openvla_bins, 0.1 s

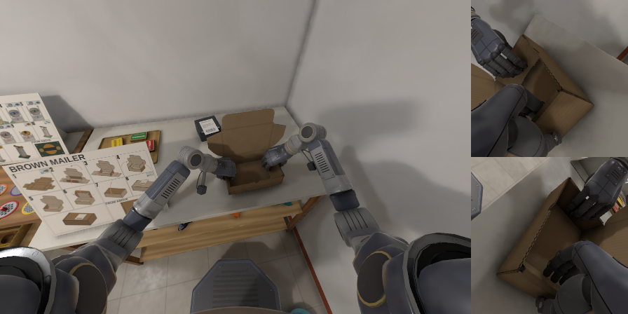R 174 47 711, 10 44 89, -98 20 1, 28, tips 15 26 124, 21 69 125, 4 68 125, -12 70 122, -27 72 109. L -36 93 694, -2 43 90, -99 10 -7, 3, tips 16 -34 124, 22 -52 126, 4 -52 124, -12 -50 121, -27 -50 108. Base. Camera 622, 0 -64 -77

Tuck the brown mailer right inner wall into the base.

128 130 129 126 120 131 67 128 127 129 128 128 128 128 128 128 128 128 128 128 128 128 128 128 128 128 128 128 0 127 129 128 128 128 128 128 127 129 128 128 128 128 128 128 128 128 128
